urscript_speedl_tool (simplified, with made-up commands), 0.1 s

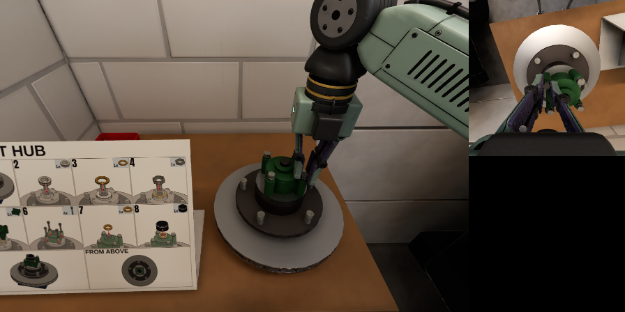R 131 280 292, 0 100 0, -99 0 14, 12. Base. Camera 489, 0 64 76, 100 0 0

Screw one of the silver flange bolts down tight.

speedl(in_tool([0.000, 0.000, 0.000, -0.01, 0.00, 2.08]), a=5)
rq_move(240)
set_base([0.000, 0.000, 0.00])
